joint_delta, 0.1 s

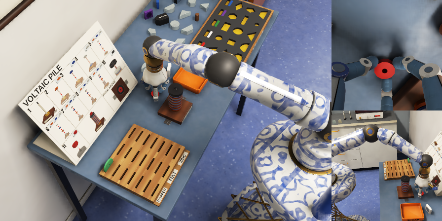R joints -30 69 -36 62 -141 -60 -25, 647 131 9, 0 0 -100, -95 -31 0, 28, tips 0 -23 147, 17 9 147, -20 12 147. Torso joints 571. Base. Camera -32 725 1171, 42 -40 -82, -69 -72 0

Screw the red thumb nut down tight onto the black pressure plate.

R500500500500500500500484t500504498i493497497m506497497 B500500500
